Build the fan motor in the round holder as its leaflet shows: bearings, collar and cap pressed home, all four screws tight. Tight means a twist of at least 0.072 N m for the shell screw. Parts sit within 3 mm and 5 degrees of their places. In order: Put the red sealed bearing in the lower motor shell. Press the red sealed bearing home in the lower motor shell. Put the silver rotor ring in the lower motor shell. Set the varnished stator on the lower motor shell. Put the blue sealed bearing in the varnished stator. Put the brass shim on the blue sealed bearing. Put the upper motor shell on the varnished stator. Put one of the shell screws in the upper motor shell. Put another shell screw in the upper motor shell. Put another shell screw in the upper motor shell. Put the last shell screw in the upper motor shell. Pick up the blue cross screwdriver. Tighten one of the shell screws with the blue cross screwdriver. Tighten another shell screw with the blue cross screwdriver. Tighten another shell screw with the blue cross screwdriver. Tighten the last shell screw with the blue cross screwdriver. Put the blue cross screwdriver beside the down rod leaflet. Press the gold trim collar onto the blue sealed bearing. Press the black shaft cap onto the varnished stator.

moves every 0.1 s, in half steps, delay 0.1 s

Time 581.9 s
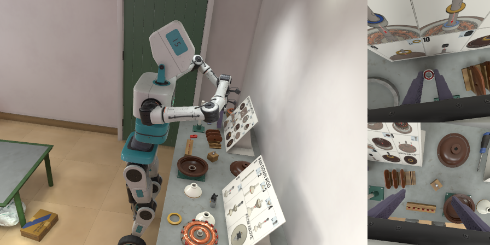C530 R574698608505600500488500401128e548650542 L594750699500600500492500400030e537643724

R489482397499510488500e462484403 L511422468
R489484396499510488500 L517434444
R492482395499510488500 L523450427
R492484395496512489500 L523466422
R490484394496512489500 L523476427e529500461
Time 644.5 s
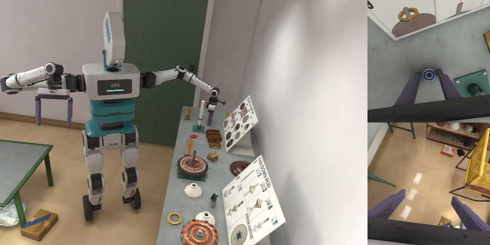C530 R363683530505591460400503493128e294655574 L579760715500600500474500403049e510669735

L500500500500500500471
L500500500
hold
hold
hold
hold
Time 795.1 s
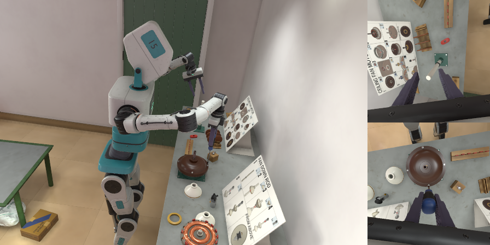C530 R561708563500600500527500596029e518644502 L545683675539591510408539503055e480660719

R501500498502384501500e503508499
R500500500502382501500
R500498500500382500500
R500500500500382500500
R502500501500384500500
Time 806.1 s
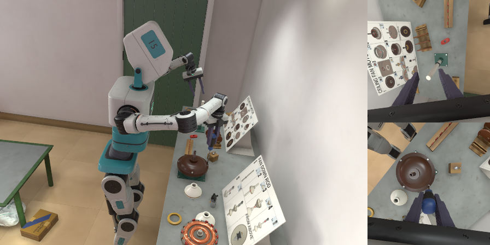C530 R560709563500600500581500559029e518645501 L545683675539591510408539503055e480661719

R501500498500382500500
R501500498500384500500
R500500500500384500500
R500500500500382500500
R500500500500382500500
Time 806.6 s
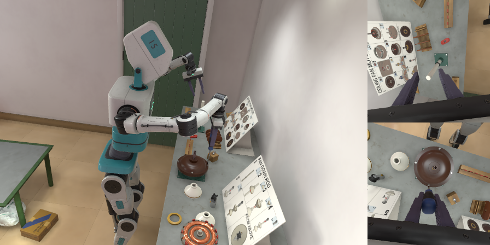C530 R561709563500600500484500599029e519648501 L545683675539591510408539503055e480660719

R500500500500384500500
R500500500502384501500
R500500500502382501500
R500500500500382500500e502506501
R500500500500382500500
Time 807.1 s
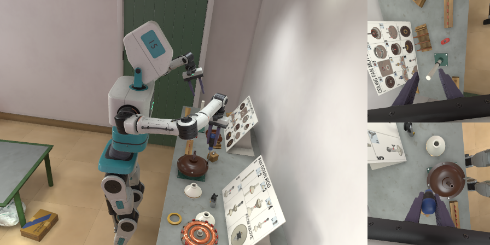C530 R561709563500600500405500530029e520652501 L545683675539591510408539503055e480660719

R502498501500382500500
R502500501500384500500
R500502500500384500500
R500502500498388499500
R500504500498416499500
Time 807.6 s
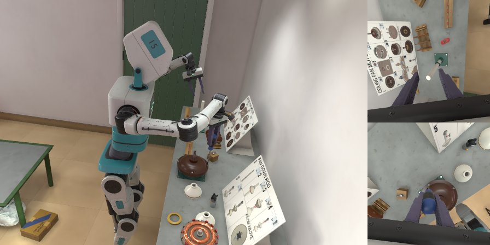C530 R561709563500600500431500428029e520654501 L545683675539591510408539503055e480660719

R499508502500448500500
R499512502500476500500
R500512500
R500512500
R500512500500508500500
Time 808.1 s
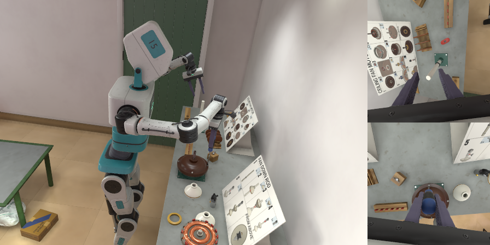C530 R561711563500600500469500405029e521656501 L545683675539591510408539503055e480660719

R500512500502548501500e499498497
R501512498502590501500e496494494
R500512500502610501500
R500512500500614500500
R500512500500616500500
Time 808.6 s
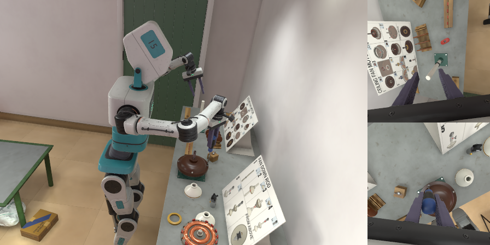C530 R561711563500600500423500436029e520654501 L545683675539591510408539503055e480661719

R501512498502616501500
R501512498502616501500
R498512499502616501500
R498512499500616500500
R497512501500614500500e498490499
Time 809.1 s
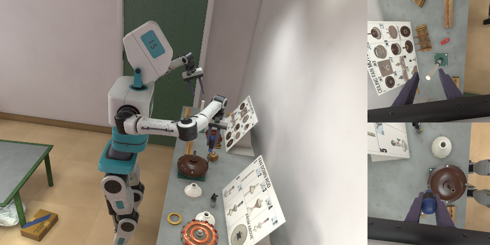C530 R561711563500600500407500537029e520653501 L545683675539591510408539503055e480661719

R500512500501614503500e496488498
R500512500501616503500
R499512502500616500500
R497512501500616500500
R499512502502616501500
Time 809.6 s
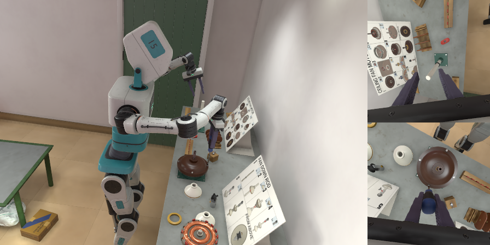C530 R561711563500600500488500599029e519650501 L545683675539591510408539503055e480661719

R500512500502614501500
R499512502502614501500
R499512502502616501500
R499512502501616503500
R501512503501614503500
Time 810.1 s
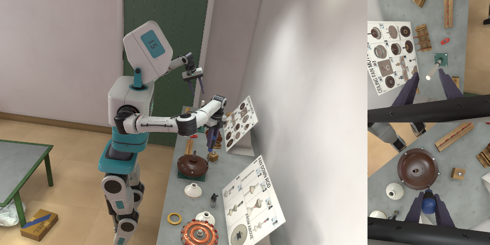C530 R561711563501600500581500558029e519647501 L545683675539591510408539503055e480661719

R499512502502614501500e496486503
R500512500502608501500
R500512500502568501500
R500512500501526503500
hold
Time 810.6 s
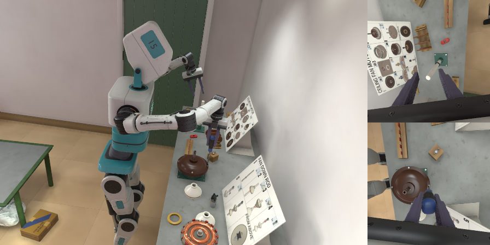C530 R561711563500600500596499471029e518644502 L545683675539591510408539503055e480661719

hold
R499498502
R499488502502498501500
R499482502500486500500
R498486499500466500500
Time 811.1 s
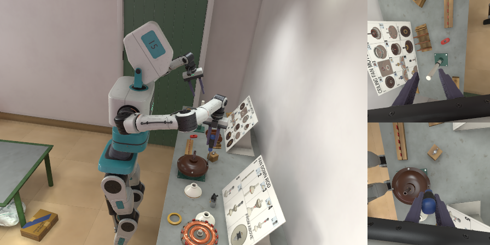C530 R561710563500600500596500470029e518643502 L545683675539591510408539503055e480661719

R498494499500430500500
R501500498500400500500
R501500498500386500500
R500498500500384500500
R500500500500384500500
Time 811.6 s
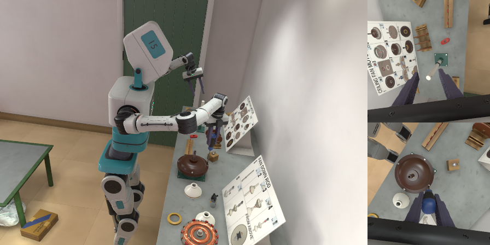C530 R561709563500600500587500549029e518645501 L545683675539591510408539503055e481661719

R500500500500382500500
R501500498500382500500
R499500497500384500500
R500500500500384500500e501506498
R500500500500382500500
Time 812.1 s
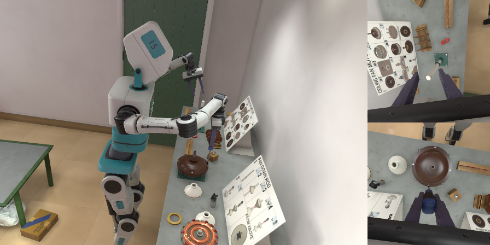C530 R561709563500600500496500600029e519649501 L545683675539591510408539503055e480661719

R500500500500382500500
R500500500500384500500
R502500501500384500500
R500500500500382500500
R500500500499382502500
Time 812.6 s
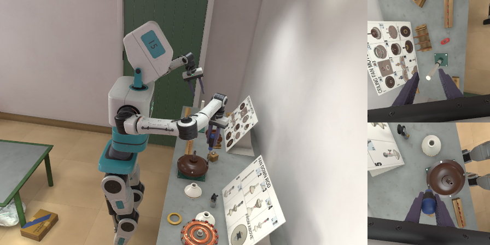C530 R561709563500600500409500541029e520652501 L545683675539591510408539503055e480661719

R502500501499382502500
R502500501500382500500
R500500500500384500500e499502497
R500500500500384500500
R500502500500388500500
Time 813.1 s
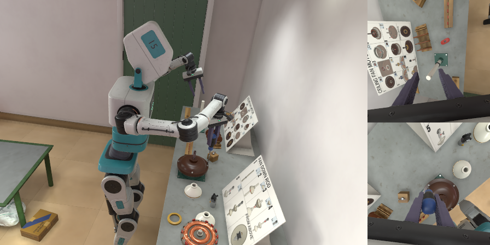C530 R561709563500600500423500437029e520654501 L545683675539591510408539503055e480661719

R500506500500416500500
R500508500499450502500
R499510502499476502500
R499512502500492500500
R500512500
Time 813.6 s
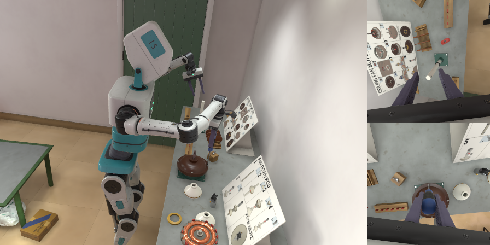C530 R561711563500600500468500405029e521656501 L545683675539591510408539503055e480661719

R500512500500508500500
R500512500502548501500
R500512500502590501500
R500512500502610501500
R500512500502614501500
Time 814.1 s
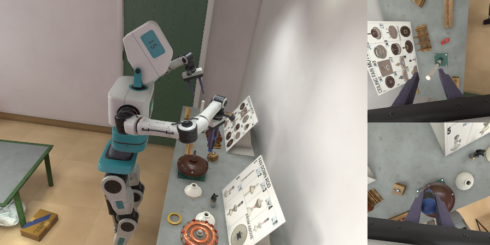C530 R561711563500600500430500428029e521656501 L545683675539591510408539503055e480661719

R500512500502614501500
R498512499502616501500e496492494
R498512499502616501500
R500512500502614501500
R500512500501614503500
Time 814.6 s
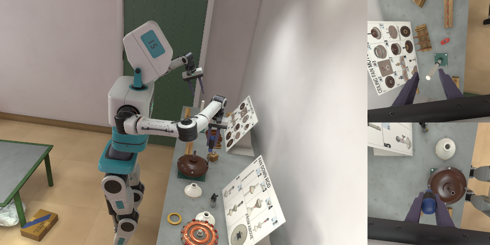C530 R561711563501600500404501526029e520654500 L545683675539591510408539503055e480661719

R500512500499616502500
R497512501500616500500
R497512501500614500500
R498512499502614501500
R500512500502614501500
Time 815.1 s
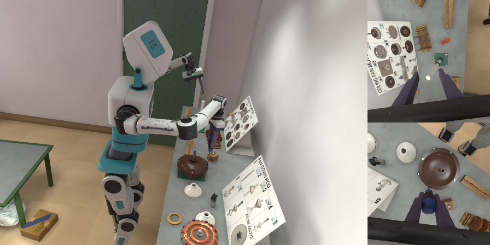C530 R561712563501600499476501597029e520652501 L545683675539591510408539503055e480661719

R500512500502616501500e498490499
R499512502501616503500
R499512502501614503500
R499512502500614500500
R499512502500616500500
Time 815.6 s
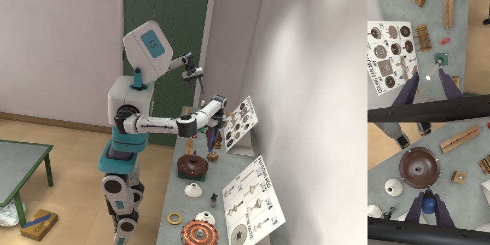C530 R561712563500600500574500568029e519649501 L545683675539591510408539503055e480660719

R500512500502616501500
R502512501502614501500
R502512501502606501500
R500512500502568501500
R500512500502526501500
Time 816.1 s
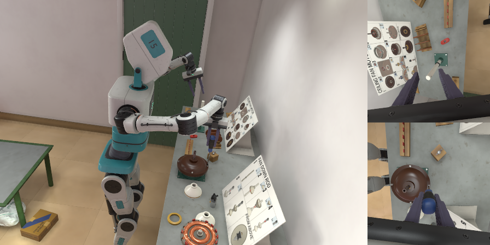C530 R561712563500600499597499475029e519647501 L545683675539591510408539503055e480660719

hold
hold
R500498500
R500488500501498503500
R500482500501486503500
R499486502500466500500
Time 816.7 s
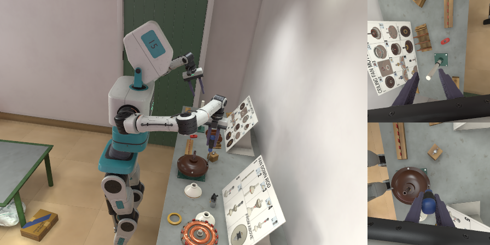C530 R561711563500600500596500471029e518646501 L545683675539591510408539503055e480660719

R499494502501434498500
R500498500500406500500e500502500
R501500498500396500500
R500500500500394500500
R499500497500392500500
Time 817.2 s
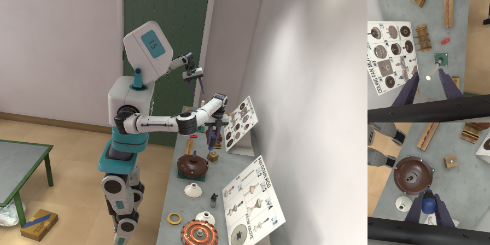C530 R561709563500600500593500536029e519647501 L545683675539591510408539503055e480661719

R499500497500392500500
R500500500500392500500
R500500500500392500500
R500500500500392500500
R500500500501392498500
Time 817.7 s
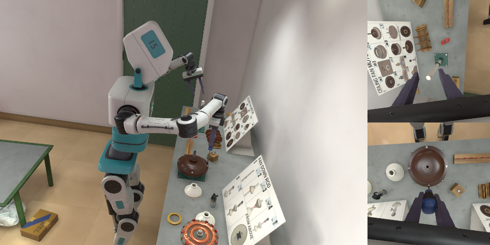C530 R560709563499600500518500598029e519650501 L545683675539591510408539503055e480661719

R501500498500392500500
R500500500500392500500
R502500501500392500500
R500502500500396500500
R500506500499422502500
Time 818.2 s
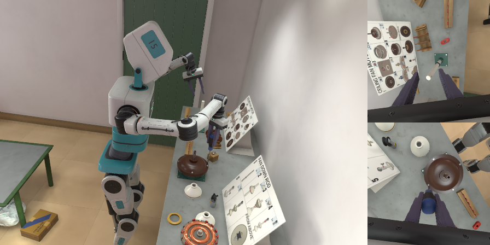C530 R561709563500600500425500567029e520653501 L545683675539591510408539503055e480661719

R500508500499452502500
R500510500500476500500
R500512500
R500514500
R500512500500508500500
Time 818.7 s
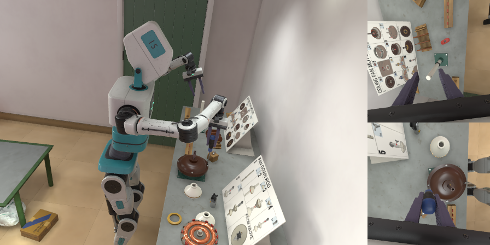C530 R561711563500600500405500530029e520655501 L545683675539591510408539503055e480661719

R500512500502546501500e499496497
R500512500502588501500
R500512500502608501500
R499512502500610500500
R499512502500610500500
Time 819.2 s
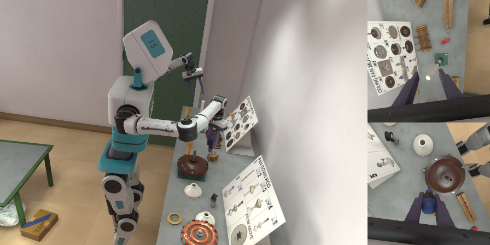C530 R561712563500600500434500575029e520654500 L545683675539591510408539503055e480660719

R499512502500612500500
R500512500502612501500
R500512500502612501500
R500512500502612501500e499490502
R499512502499612502500
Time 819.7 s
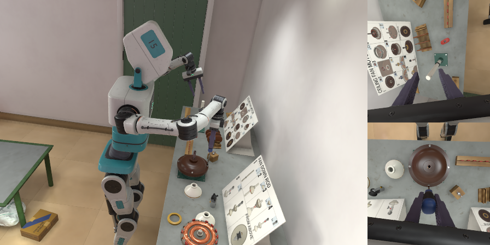C530 R561712563500600500531500595029e520652500 L545683675539591510408539503055e480660719

R499512502499612502500
R499512502502612501500
R500512500502612501500
R500512500502606501500
R500512500501570503500
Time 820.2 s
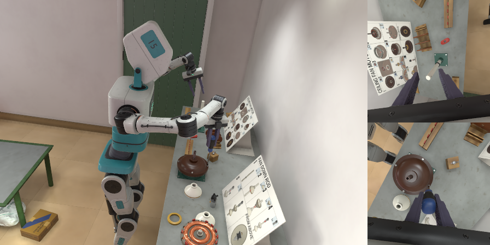C530 R561712563501600500597499524029e519649501 L545683675539591510408539503055e480660719

hold
hold
hold
R500508500502498501500
R500504500502490501500
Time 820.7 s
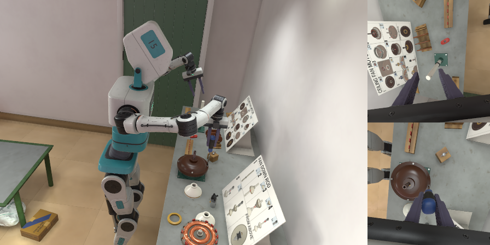C530 R561712563500600500600500496029e519648501 L545683675539591510408539503055e480660719

R500492500501490503500
R500482500499488502500
R497480496500454500500
R497488492501412498500
R498494486500394500500
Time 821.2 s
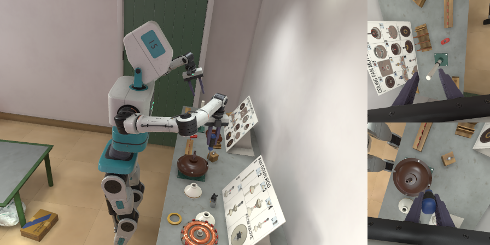C530 R560709563500600500597500525029e519648501 L545683675539591510408539503055e480660719

R497492479500390500500
R493488472500390500500
R491488467500390500500
R486488465499390502500e484500468
R481486465499388502500
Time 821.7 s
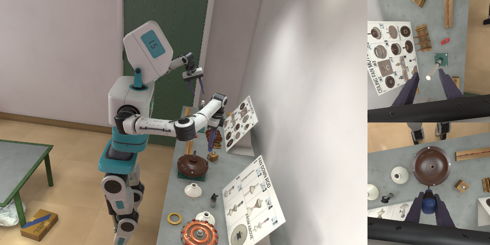C530 R559706556500600500528500596029e517650495 L545683675539591510408539503055e480660719

R477486465500388500500
R472488465500390500500
R468490469499390502500
R466492473499390502500
R465494479499390502500
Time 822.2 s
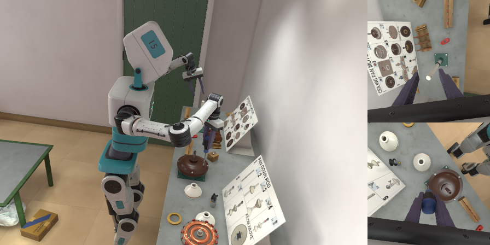C530 R551703547500600500430500572029e512651486 L545683675539591510408539503055e480661719

R464494483499390502500
R463496489499390502500e480488477
R466498493501390503500e481484480
R473498496502388501500e489500486
R478500499500388500500e495510491
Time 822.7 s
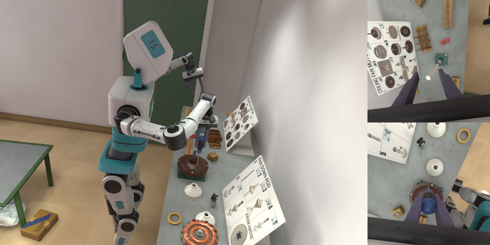C530 R542702543500600500403500476029e507651479 L545683675539591510408539503055e480661719

R485500499500390500500e499506497
R490498502499398502500e496490498
R495498502499436502500e497486501
hold
R500500500500496500500
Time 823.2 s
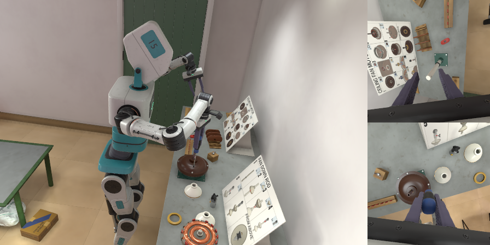C530 R539702543499600500451500413029e506651478 L545683675539591510408539503055e480660719

hold
hold
R497514501500496500500
R496528503500492500500
R497534501500492500500
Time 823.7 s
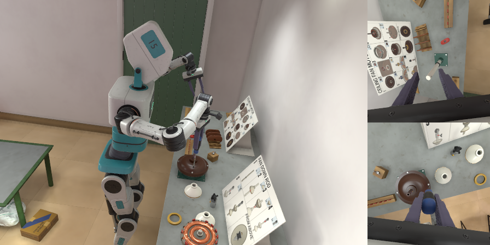C530 R538704543500600500453500412029e506652478 L545683675539591510408539503055e480660719

R499532502500494500500
R499526502500496500500
R500518500
R500514500
R500514500500508500500
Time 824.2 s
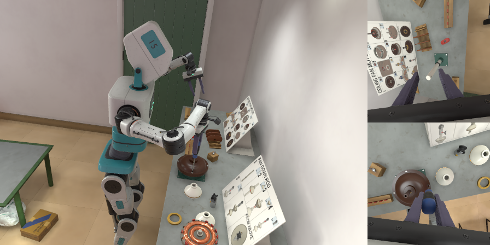C530 R538711544500600500457500410029e506655477 L545683675539591510408539503055e480660719

R500512500500548500500
R500512500500592500500
R499512497502614501500e494494495
R499512497502618501500e492488494
R498512499500618500500
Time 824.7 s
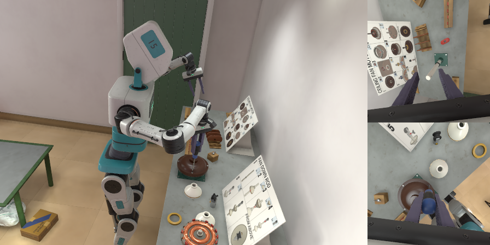C530 R538711544500600500410500457029e506654477 L545683675539591510408539503055e480660719

R498512499500618500500
R498512499500620500500
R498512499502620501500
R500512500502618501500e496488500
R500512500500618500500
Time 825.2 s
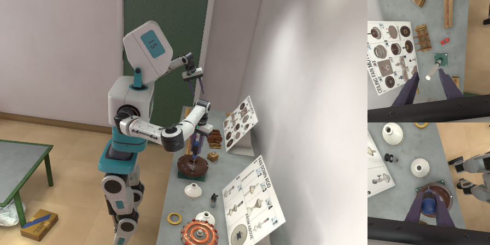C530 R538711544500600500421500562029e505652476 L545683675539591510408539503055e480660719

R499512502500618500500
R499512502500618500500
R500512500502618501500
R500512500502618501500e495488497
R500512500502620501500e494484499
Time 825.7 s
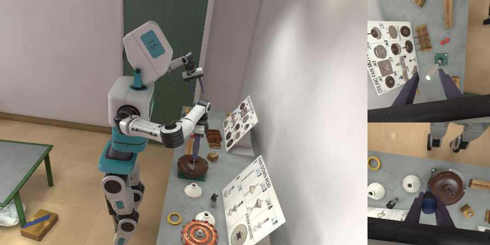C530 R538711544500600500520500598029e504648477 L545683675539591510408539503055e480661719

R499512502500620500500
R499512502500618500500
R499512502502618501500
R500512500502618501500
R500512500502610501500e496486503
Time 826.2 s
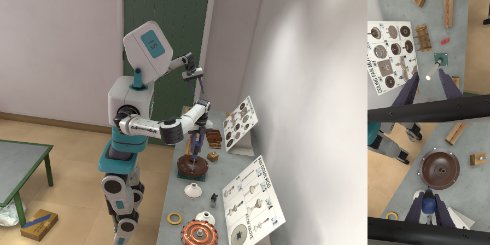C530 R538711544500600500597500526029e503644477 L545683675539591510408539503055e480661719

R500512500502570501500
hold
hold
hold
R500498500
R500486500
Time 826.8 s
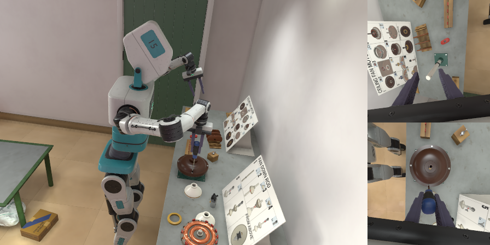C530 R538711544500600500599500485029e502642478 L545683675539591510408539503055e480660719

R500482500500486500500
R499488502500464500500
R499496502500430500500
R500498500500400500500
R499500497500386500500
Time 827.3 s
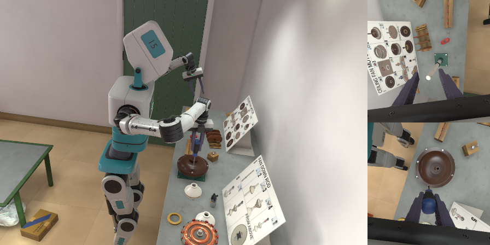C530 R538708544500600500597500524029e502642478 L545683675539591510408539503055e480660719

R501500498500384500500e503512499
R500500500500384500500
R500498500500384500500
R500500500500384500500
R499500497500382500500e504512500
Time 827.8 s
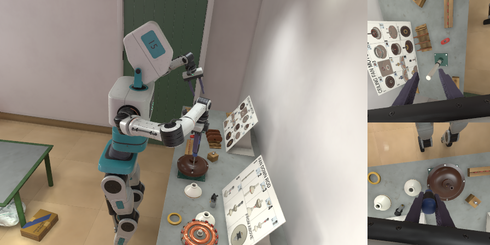C530 R538708544500600500523500597029e504647477 L545683675539591510408539503055e480661719

R501500498500382500500
R500500500500384500500
R500500500500384500500
R502500501500382500500e503510499
R501500498500382500500
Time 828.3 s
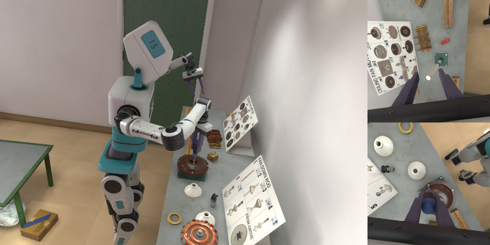C530 R538708544500600500423500564029e505651477 L545683675539591510408539503055e480660719

R500500500500382500500
R500500500500384500500
R502500501499384502500e504508502
R502500501499382502500
R502500501500382500500
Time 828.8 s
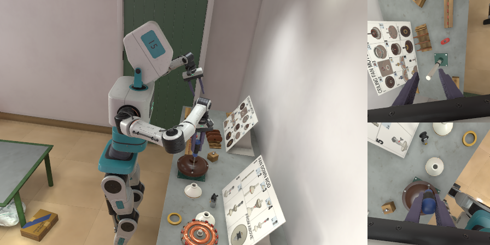C530 R538708543500600500408500460029e506654477 L545683675539591510408539503055e480661719

R499500502500382500500
R500502500500388500500e502504501
R499506502500418500500
R500508500500450500500
R500510500500476500500
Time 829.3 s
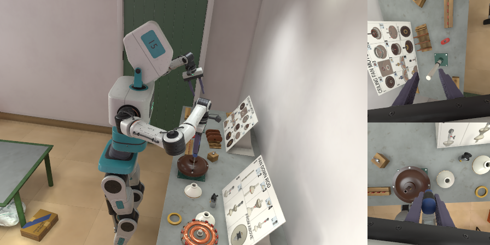C530 R538709544500600500477500403029e507656477 L545683675539591510408539503055e480660719

R500512500500492500500
R500512500
R500512500500508500500
R500512500500548500500
R500512500500592500500
